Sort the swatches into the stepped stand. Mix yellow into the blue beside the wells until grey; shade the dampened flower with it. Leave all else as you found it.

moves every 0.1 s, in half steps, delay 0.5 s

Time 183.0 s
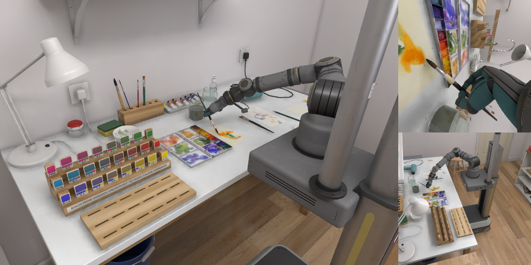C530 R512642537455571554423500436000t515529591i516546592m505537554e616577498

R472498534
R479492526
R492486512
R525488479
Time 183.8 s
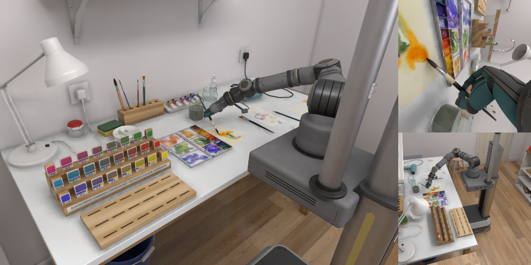C530 R511643540454571554424500436000t515529591i516546592m505537554e616579498

R477508528
R466502540
R464498543
R473492532
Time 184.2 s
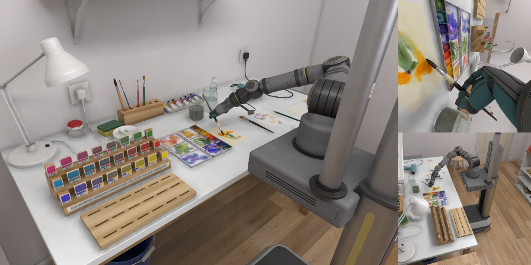C530 R518642533455571554423500436000t515529591i516546592m505537554e622576496

R487486518
R514484488
R537488463
R553496445
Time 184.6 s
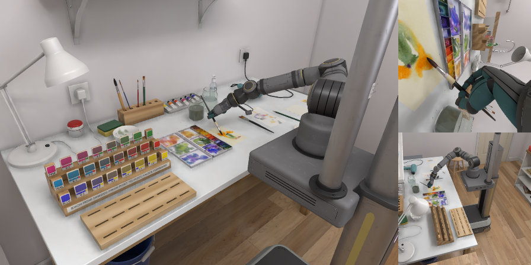C530 R515644537454571554423500436000t515529591i516546592m505537554e619578497

R556502442
R541510459
R518514484
R489514515
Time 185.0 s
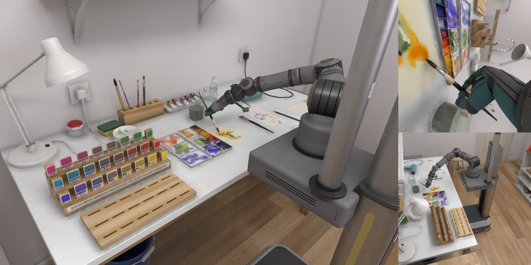C530 R513642539455571554423500436000t515529591i516546592m505537554e616578498

R468508538
R454502553
R451498556
R462492544
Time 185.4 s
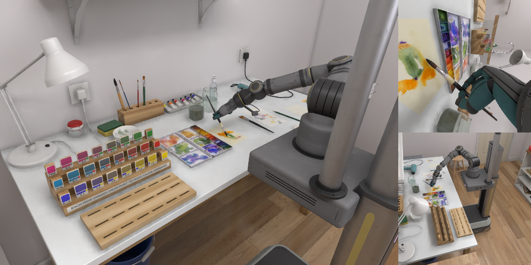C530 R521642531455571554423500436000t515529591i516546592m505537554e625575494

R479486526
R492486512
hold
R499496501
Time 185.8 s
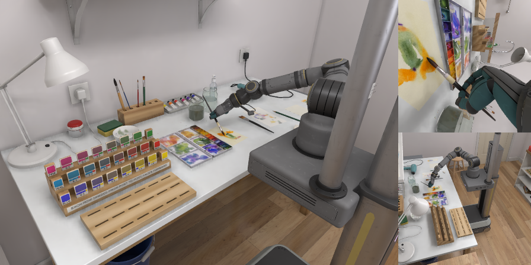C530 R517644537454571554423500436000t515529591i516546592m505537554e622578496

hold
hold
R523498475
R546496450
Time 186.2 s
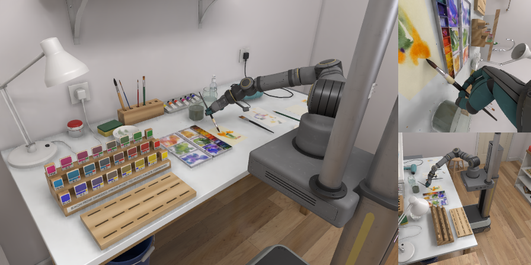C530 R513642541455571554423500436000t515529591i516546592m505537554e616579498

R566498431
R569502428
R550510448500500500500
R522514476
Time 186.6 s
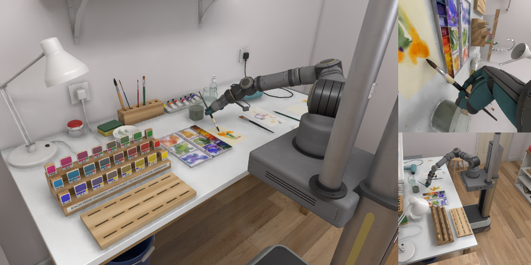C530 R513642541455571554423500436000t515529591i516546592m505537554e616579498

R492514509
R474508531
R464504543
R460500547
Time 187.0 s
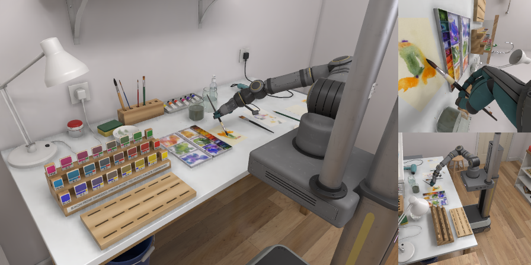C530 R523642531455571554423500436000t515529591i516546592m505537554e626575493

R457500550
R460496550
R470492535
R487484518
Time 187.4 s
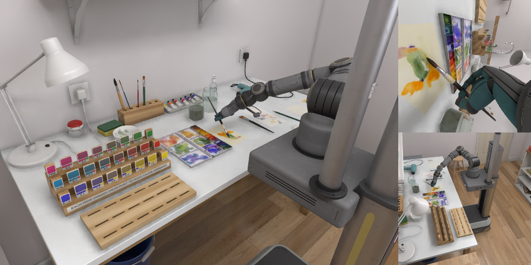C530 R522644532454570554423500436000t515529591i516546592m505537554e627576493

R516484482
R546488453
R568496429
R572502425
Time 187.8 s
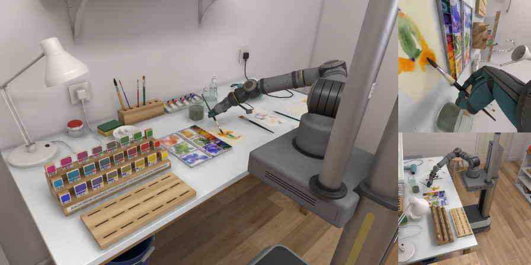C530 R515644540454571554423500436000t515529591i516546592m505537554e620579497

R550510445
R523516475
R493514507
R473508532
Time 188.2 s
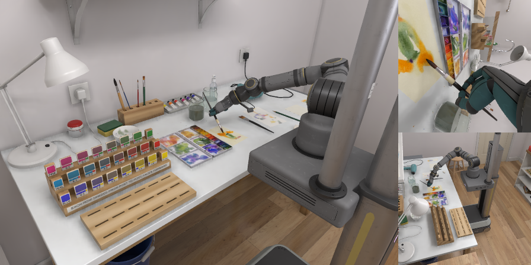C530 R519641537455570555423500436000t515529591i516546592m505537554e621577496

R462502547
R457500550
R456500552
R458498549
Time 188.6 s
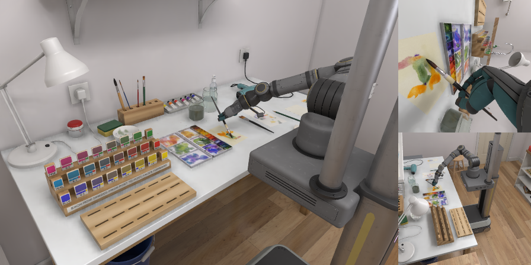C530 R526643529455570555423500436000t515529591i516546592m505537554e630575491

R469492537
R485484519
R518486486
R542494463
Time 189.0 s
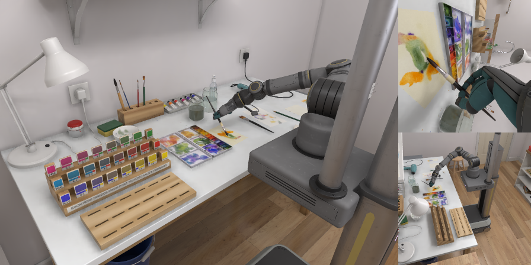C530 R520644536454571554423500436000t515529591i516546592m505537554e625578494

R542506463
R523512481
R497512506
R480508525
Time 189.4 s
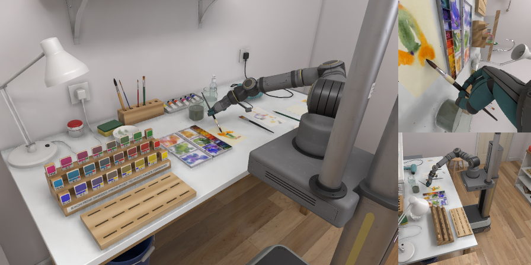C530 R516642541454571554423500436000t515529591i516546592m505537554e619580497

R470502535
R468498538
R474490531
R491486516
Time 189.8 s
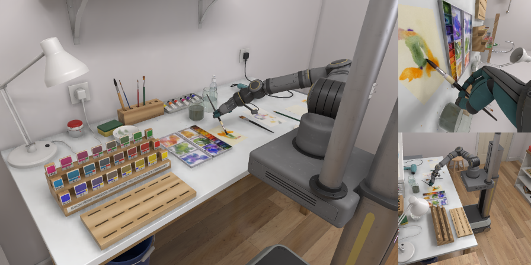C530 R521643536455570555423500436000t515529591i516546592m505537554e625578494

R532488497
R567494483
R564504483
R535512494
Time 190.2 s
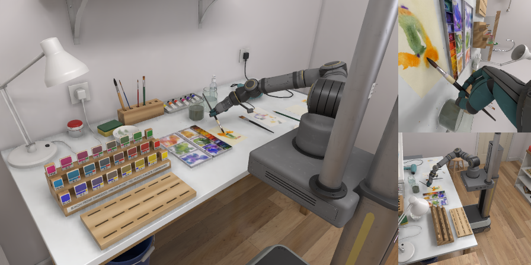C530 R517643542455571554423500436000t515529591i516546592m505537554e620580496

R498512514
R477506531
R474494531
R484486521
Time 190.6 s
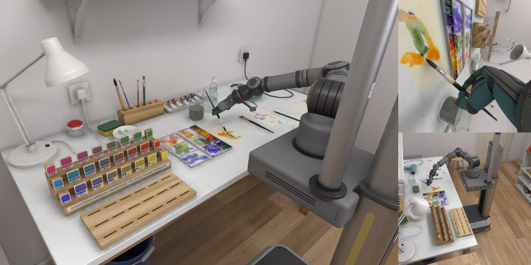C530 R522642542455570555423500436000t515529591i516546592m505537554e622580495

R492486509
hold
hold
hold
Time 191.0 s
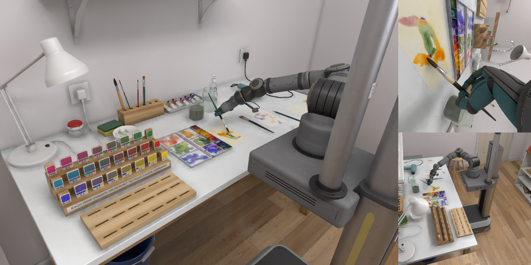C530 R523643544455571554423500436000t515529591i516546592m505537554e624582494

hold
R522500482
R541502467
R540508469
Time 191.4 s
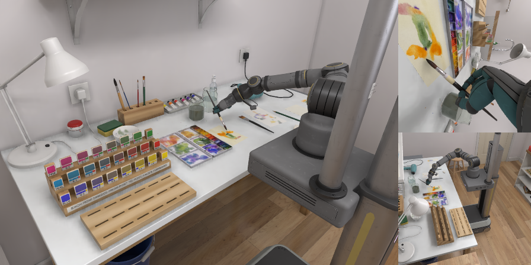C530 R521642546455571554423500436000t515529591i516546592m505537554e622581496

R519514485
R492514512
R474508531
R474494531
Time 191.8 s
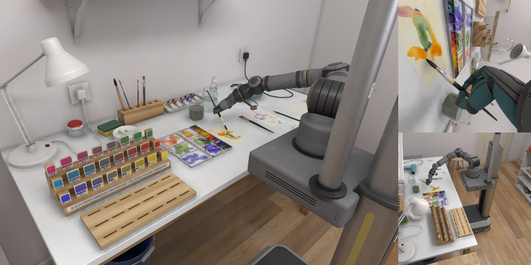C530 R523642544455571554423500436000t515529591i516546592m505537554e622581495

R487486518
R514486491
R534494472
R534504472
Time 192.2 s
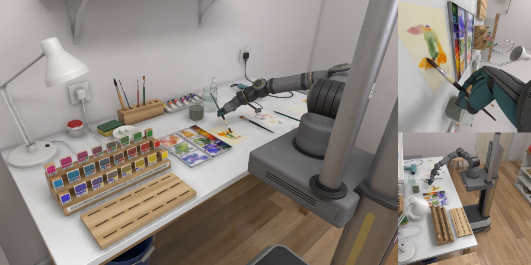C530 R526644543454570554423500436000t515529591i516546592m505537554e627581493

R518512486
R492512512
R476506529
R476494529
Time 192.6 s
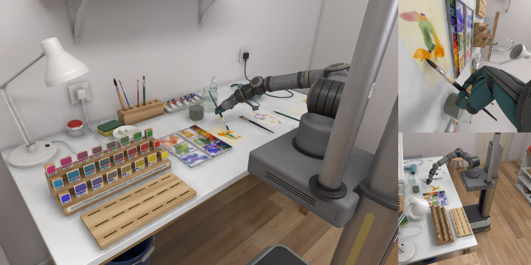C530 R525642545455571554423500436000t515529591i516546592m505537554e624581495

R487486518
R512486492
R531494475
R531504475
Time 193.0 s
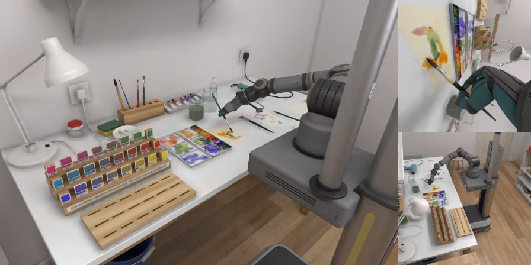C530 R527644543455570554423500436000t515529591i516546592m505537554e627581492

R515512489
R491512513
R476506529
R474494528
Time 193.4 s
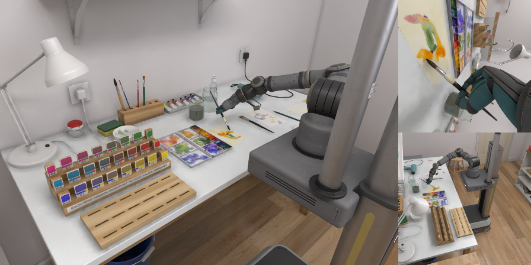C530 R526642545455571554423500436000t515529591i516546592m505537554e624581494

R485486516
R508488497
R528494482
R528506482
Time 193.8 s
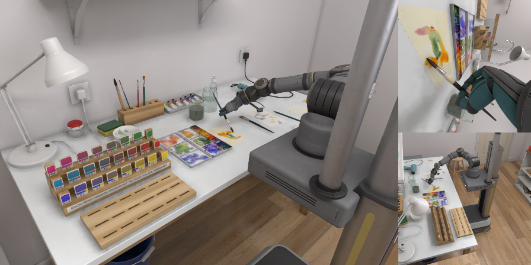C530 R528643544455570554423500436000t515529591i516546592m505537554e628582492

R515512489
R497512503
R489506512
R488494513
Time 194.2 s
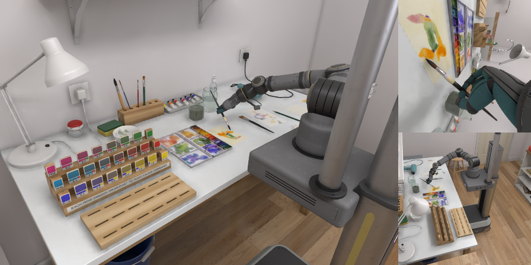C530 R526642546455571554423500436000t515529591i516546592m505537554e625582494

R493486505
R507484474
R520488440
R530496417
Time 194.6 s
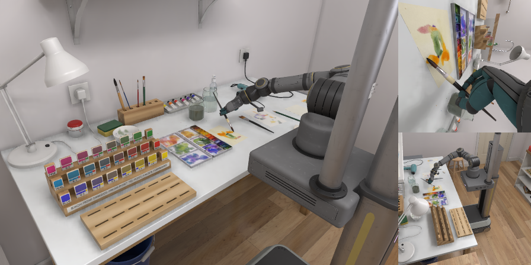C530 R529644545455570555423500436000t515529591i516546592m505537554e628582492

R533502411
R523510434
R507514469
R485514508
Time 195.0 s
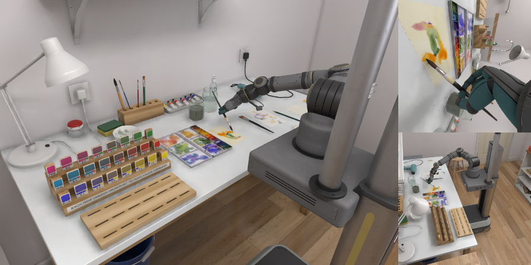C530 R528642544455571554423500436000t515529591i516546592m505537554e627581493

R468508535
R457504553
R453500557
R452500559
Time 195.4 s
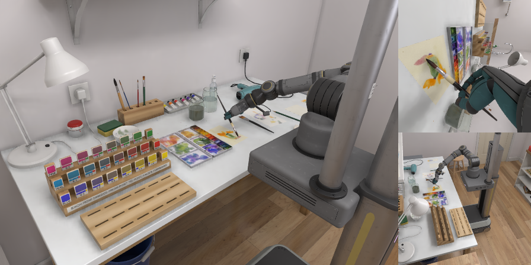C530 R533642531455570555423500436000t515529591i516546592m505537554e635576487

R453498554
R465490541
R480484525
R492486512
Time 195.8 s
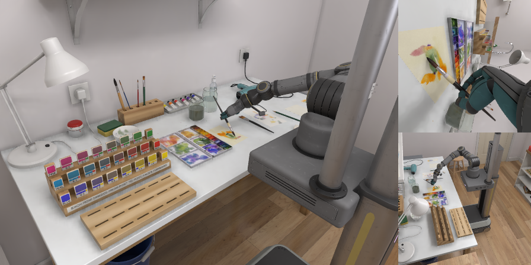C530 R528644536454571554423500436000t515529591i516546592m505537554e631579490

hold
R499496501
hold
hold
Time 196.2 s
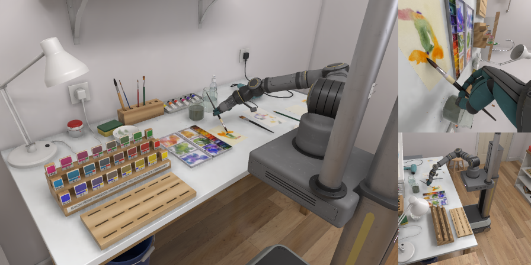C530 R521643544454571554423500436000t515529591i516546592m505537554e622581495

hold
R523498469
R544498440
R563500414
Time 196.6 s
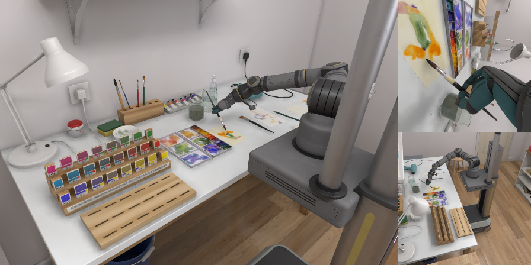C530 R521642545455571554423500436000t515529591i516546592m505537554e621581496

R565504411
R545510436
R520516469
R490514507
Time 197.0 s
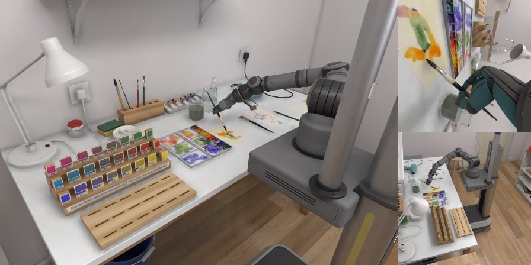C530 R522642543455571554423500436000t515529591i516546592m505537554e622580496

R470508532499500499500
R460502547
R457500553
R456498554
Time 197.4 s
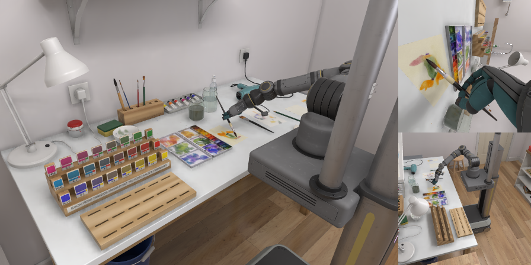C530 R532642530455570555423500436000t515529591i516546592m505537554e633576488

R456498552
R468492538
R484484518
R515484481t501505497i500497498
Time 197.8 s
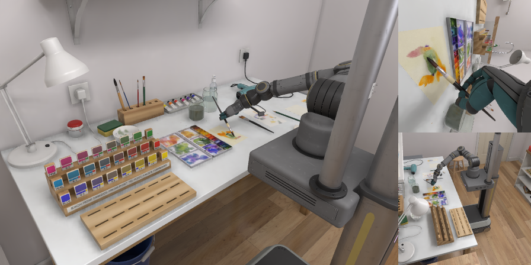C530 R527644535455571554423500436000t515529591i516546592m505537554e630578491

R540488444
R560496419
R563502414
R544510437
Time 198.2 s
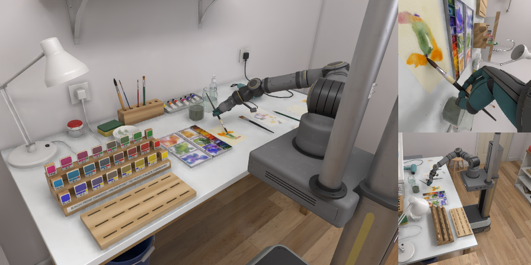C530 R521643543455571554423500436000t515529591i516546592m505537554e622580495

R520516469
R493514505
R476508529
R465502544
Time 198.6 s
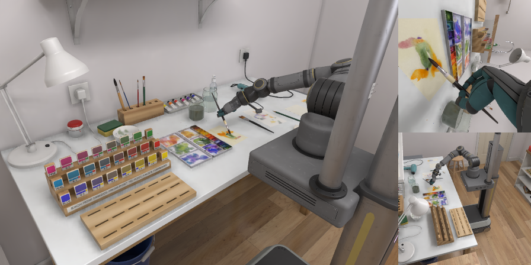C530 R527641534455571555423500436000t515530590i515547592m505537554e628577492

R460500547
R458500549t501503499i501496498
R458500549
R458500549
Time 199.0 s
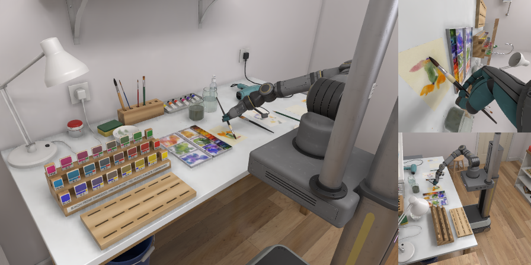C530 R530644530455571555423500436000t515530590i515547592m505537554e633576488

R460498547
R470490535
R485484516
R517484475
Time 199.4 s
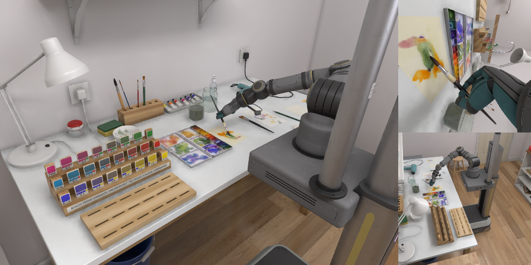C530 R524644537455571554423500436000t516530590i516547592m505537554e627578493

R545488439
R567496412
R569502406
R549510431
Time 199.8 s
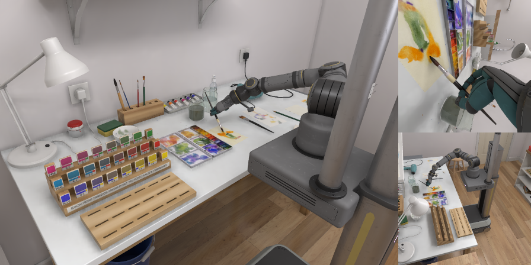C530 R518643544455571554423500436000t516530590i516547592m505537554e620581497

R523516466
R493514505
R476508529
R465502541
